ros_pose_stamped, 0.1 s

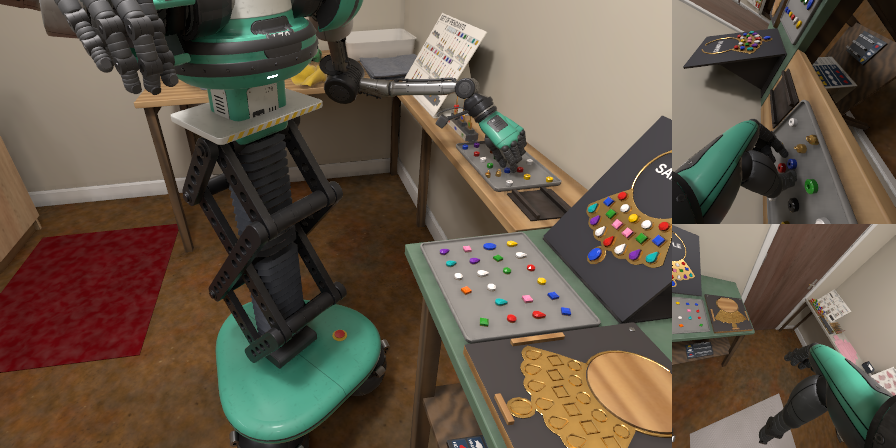R 342 -377 1241, 0 0 -100, 100 0 0, 96, tips 15 -12 123, 21 106 124, 4 106 125, -13 107 122, -28 104 102. L 382 475 824, 21 37 -91, -90 43 -4, 11, tips 15 -28 125, 15 -65 125, 6 -43 74, -10 -41 66, -21 -39 59. Base. Camera 780 -553 1334, -59 59 -55, 73 69 -4
right_pose: {position: {x: 0.3422, y: -0.3772, z: 1.2407}, orientation: {x: -0.707, y: -0.707, z: 0.000, w: 0.002}}
right_gripper: {position: 0.0960}
right_thumb: {thumb_x: 0.0149, thumb_y: -0.0120, thumb_z: 0.1231}
right_index: {index_x: 0.0211, index_y: 0.1056, index_z: 0.1242}
right_middle: {middle_x: 0.0039, middle_y: 0.1063, middle_z: 0.1253}
right_ring: {ring_x: -0.0125, ring_y: 0.1067, ring_z: 0.1216}
right_little: {little_x: -0.0282, little_y: 0.1044, little_z: 0.1022}
left_pose: {position: {x: 0.3824, y: 0.4751, z: 0.8237}, orientation: {x: -0.523, y: 0.824, z: 0.100, w: 0.193}}
left_gripper: {position: 0.0109}
left_thumb: {thumb_x: 0.0149, thumb_y: -0.0284, thumb_z: 0.1245}
left_index: {index_x: 0.0150, index_y: -0.0655, index_z: 0.1255}
left_middle: {middle_x: 0.0063, middle_y: -0.0432, middle_z: 0.0737}
left_ring: {ring_x: -0.0101, ring_y: -0.0407, ring_z: 0.0658}
left_little: {little_x: -0.0213, little_y: -0.0392, little_z: 0.0592}
base: {forward: 0.0000, left: 0.0000, turn_left: 0.000}

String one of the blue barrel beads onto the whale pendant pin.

right_pose: {position: {x: 0.3420, y: -0.3771, z: 1.2408}, orientation: {x: -0.707, y: -0.707, z: 0.000, w: 0.002}}
left_pose: {position: {x: 0.3825, y: 0.4751, z: 0.8194}, orientation: {x: -0.522, y: 0.824, z: 0.100, w: 0.194}}
left_gripper: {position: 0.0110}
left_thumb: {thumb_x: 0.0142, thumb_y: -0.0282, thumb_z: 0.1245}
left_index: {index_x: 0.0148, index_y: -0.0652, index_z: 0.1254}
left_middle: {middle_x: 0.0061, middle_y: -0.0433, middle_z: 0.0736}
left_little: {little_x: -0.0210, little_y: -0.0392, little_z: 0.0593}
base: {forward: 0.0002, left: 0.0000, turn_left: 0.000}
